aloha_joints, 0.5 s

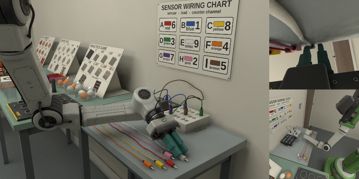R joints -62 21 79 87 -76 -72 -103, 757 -194 21, 9 -84 -54, 99 11 0, 18. Torso joints 482. Base. Camera 289 -680 418, 50 82 -28, 85 -52 0
[-1.086, 0.370, 1.379, 1.514, -1.322, -1.254, -1.805, 0.19, 0.482, 0.000, 0.000, 0.000]

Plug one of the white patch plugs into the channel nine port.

[-1.096, 0.367, 1.382, 1.514, -1.321, -1.260, -1.800, 0.00, 0.482, 0.000, 0.000, 0.000]
